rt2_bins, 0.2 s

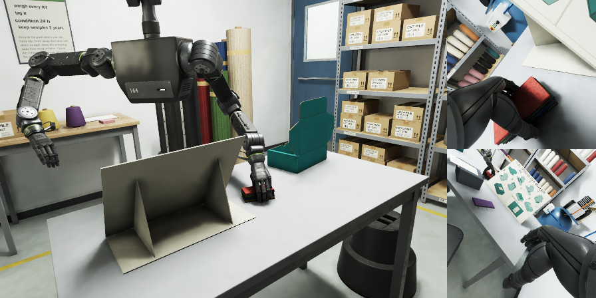R 322 -322 962, 6 12 -99, 42 90 14, 73, tips 13 -3 105, 17 82 106, 3 82 105, -10 82 102, -23 82 89. L 154 409 812, 1 0 -100, -90 -43 -1, 68, tips 13 1 105, 18 -80 105, 4 -80 105, -11 -80 102, -23 -79 90. Base. Camera 1096 575 1281, -92 -28 -29, -28 96 -5

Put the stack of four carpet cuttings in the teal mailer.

0 128 128 128 128 128 128 25 128 128 128 128 128 128 128 128 128 128 128 128 128 128 128 128 128 128 128 128 128 77 128 122 128 128 135 128 128 135 128 128 135 128 128 136 129 128 128 128
